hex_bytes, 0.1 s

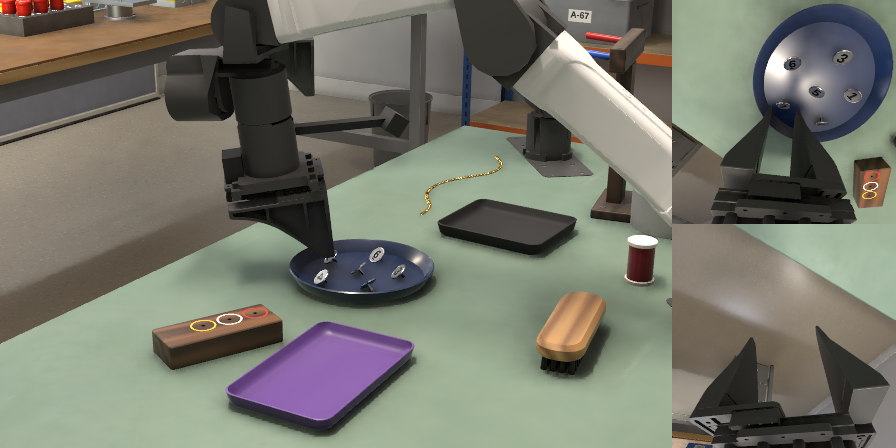R -39 329 1470, 2 100 -2, 7 -2 -100, 75. L -13 418 1102, 12 99 7, 9 5 -99, 29. Camera 448, 0 34 94, 100 1 0

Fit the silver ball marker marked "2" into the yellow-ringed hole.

80080080080080080000080C8058328008147FA9B5
